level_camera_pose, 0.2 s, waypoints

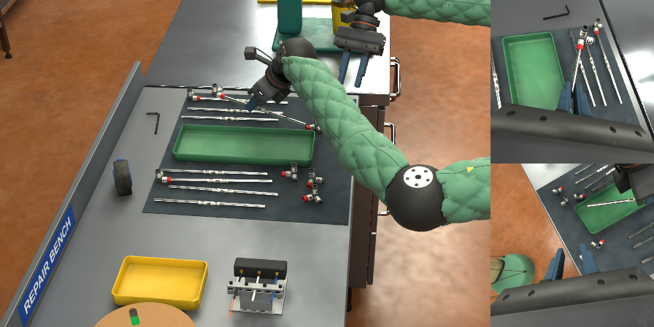R 203 966 1610, -28 78 -55, -89 0 45, 30. L -29 1020 1605, -50 79 35, 57 -1 82, 7. Camera 1990, -3 60 80, 100 5 0
R551742652472578445411500545030 L493755651450579535557499582007

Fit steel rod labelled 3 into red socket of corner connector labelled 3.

R551742653 L488757654445579525541500591000
